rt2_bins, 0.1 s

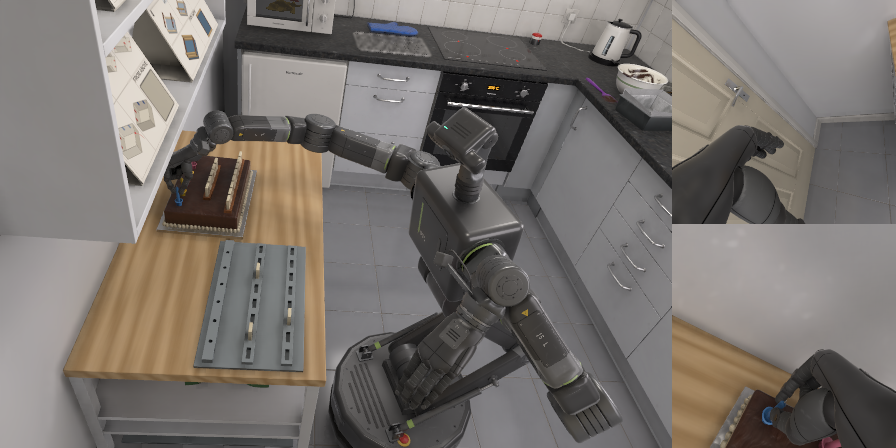R 736 -352 121, 10 20 -97, 96 -28 4, 0, tips 16 36 124, 17 56 125, 6 45 63, -10 43 56, -22 41 51. L 343 432 258, 0 -1 -100, -91 -42 0, 96, tips 15 12 123, 21 -106 124, 4 -106 125, -13 -107 122, -28 -104 102. Base. Camera 726 831 999, -30 -71 -64, -95 28 12

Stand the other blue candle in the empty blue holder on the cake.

0 128 128 128 128 128 128 251 128 126 128 128 130 128 128 128 128 128 128 128 128 128 128 128 128 128 128 128 128 0 128 128 128 128 128 128 128 128 128 128 128 128 128 128 128 128 128 128
